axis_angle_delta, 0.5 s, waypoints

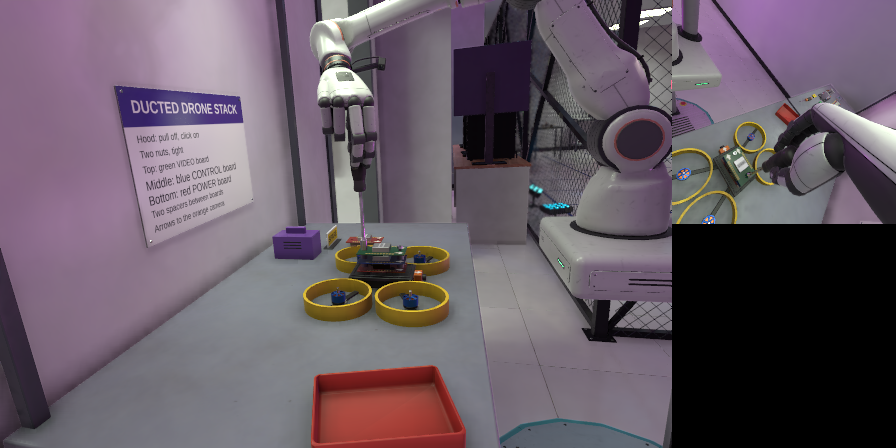R 574 68 1142, 2 2 -100, -43 90 1, 26, tips 22 41 177, 34 88 178, 9 90 178, -14 61 79, -31 59 72. Base. Camera 383 887 1215, 28 -93 -25, -96 -27 -8

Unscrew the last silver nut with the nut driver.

position: -0.1 0.0 0.1; rotation: 0.00 0.05 -1.00 23.5; gripper: 3.8; thumb: 0.0 -0.8 0.0; index: 0.0 1.0 0.0; middle: 0.0 0.9 0.0; ring: 0.0 -0.1 0.3; little: 0.1 -0.1 0.3
base: 0.0 0.0 0.0
